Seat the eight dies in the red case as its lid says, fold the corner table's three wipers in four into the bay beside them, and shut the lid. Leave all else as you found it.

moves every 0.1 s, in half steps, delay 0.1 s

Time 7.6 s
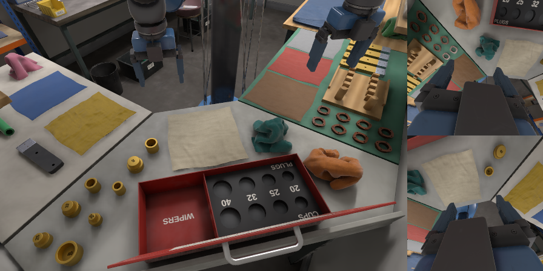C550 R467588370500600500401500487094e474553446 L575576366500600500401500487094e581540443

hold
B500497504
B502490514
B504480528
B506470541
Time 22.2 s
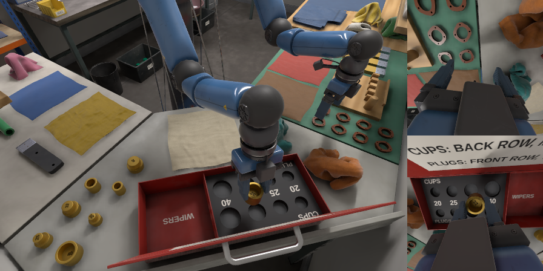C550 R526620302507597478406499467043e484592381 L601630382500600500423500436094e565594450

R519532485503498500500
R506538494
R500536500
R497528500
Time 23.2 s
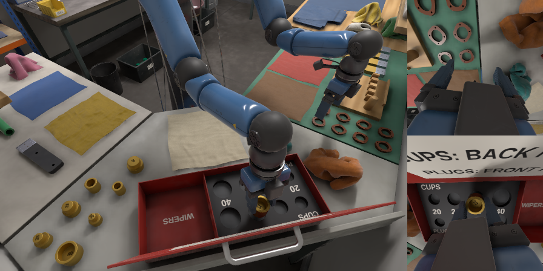C550 R530630299507598480406500465043e486589378 L601630382500600500423500436094e565594450

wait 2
R499504499
R497512497
R496514499
R497514500
R500514500
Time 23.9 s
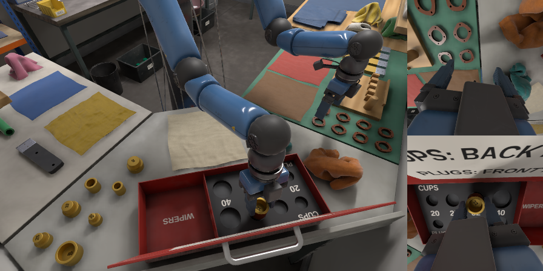C550 R529632298507598480406500465043e486589378 L601630382500600500423500436094e565594450

R500514500
R500514500
R499512501
R499506501
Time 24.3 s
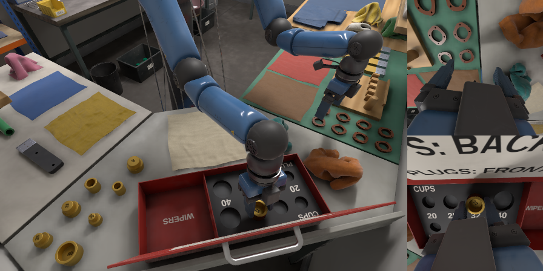C550 R529636298507598480406500465043e486589379 L601630382500600500423500436094e565594450

hold
hold
R500498500500500500510
R500500500500500500507
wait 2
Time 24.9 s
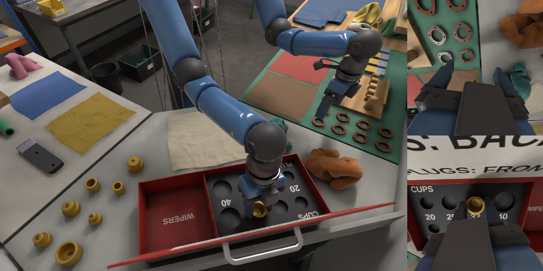C550 R529637298507598480406500465043e486590379 L601630382500600500423500436094e565594450

hold
R501498501
hold
hold
hold
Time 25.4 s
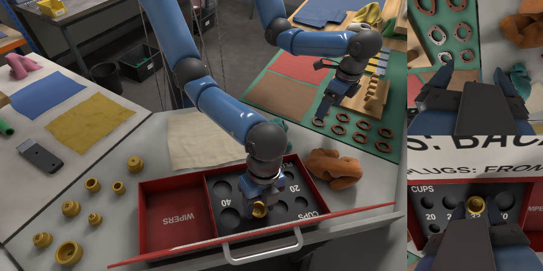C550 R529637298507598480406500465050e486590379 L601630382500600500423500436094e565594450

R500484500
R497468500
R496452501
R489444503
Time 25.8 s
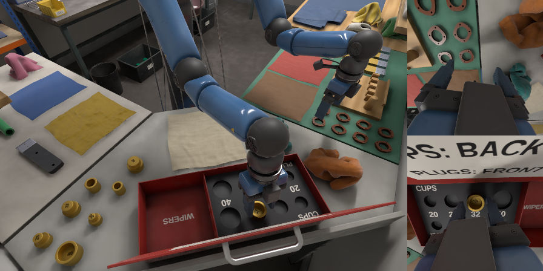C550 R529632298507598480406500465050e486589379 L601630382500600500423500436094e565594450

R460456508496506499500
R429476513493510499500
R409490519493512499500
R401496519492514497500
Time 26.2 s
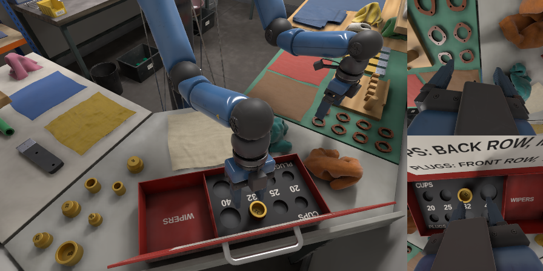C550 R518624300507597476405500470050e482593381 L601630382500600500423500436094e565594450

R399498520490514498500
R401498521490514498500
R402498520490514498500
R401500519493514499503
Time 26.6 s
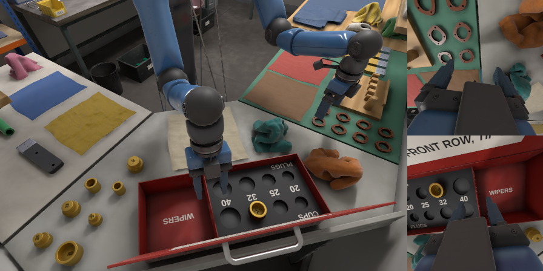C550 R496623305506595468402500480050e470604389 L601630382500600500423500436094e565594450

R401500519494514500500
R399502520494514500500
R401504521497514500500
R401504521497514500500
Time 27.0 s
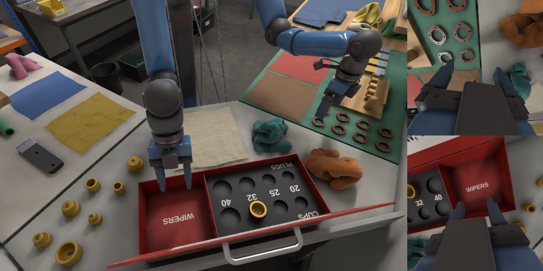C550 R474624310503593463400500491053e461610397 L601630382500600500423500436094e565594450

R401504521499514501500
R401504521500514500500
R401506521500514500500
R401508521501514501500
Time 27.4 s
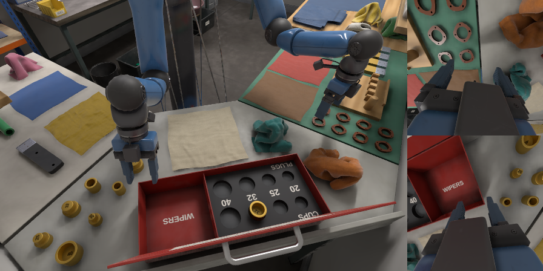C550 R452625315500593462400501501053e453613403 L601630382500600500423500436094e565594450

R404510521501514501500
R413516520500514500500
R439534515
R466550508501504501500
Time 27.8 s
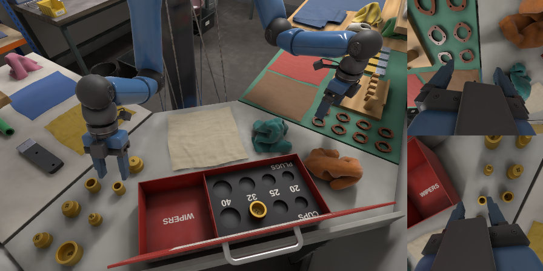C550 R432628319496593463401501511053e447615408 L601630382500600500423500436094e565594450

R486556503
R496554501499502501500 L500500500
R500546500
R500538500
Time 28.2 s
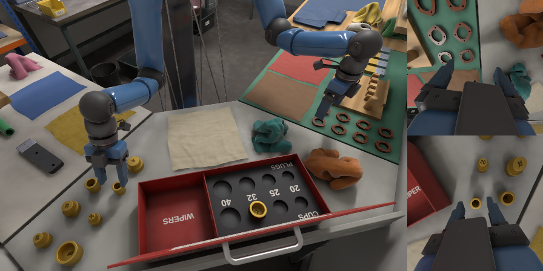C550 R429640320495593463401500513053e447616413 L601630382500600500423500436094e565594450

R500530500
R501526501
R501516501
hold
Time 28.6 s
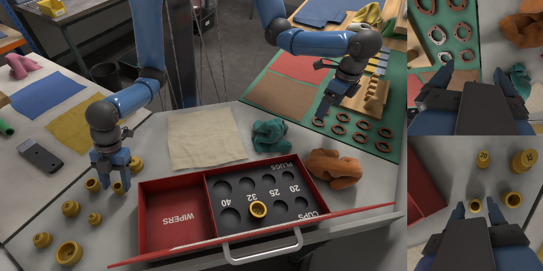C550 R429647320495593463401500513053e448617416 L601630382500600500423500436094e565594450

hold
R500498500500500500460
R500498500500500500460
R500500500500500500460
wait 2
R499498501500500500460
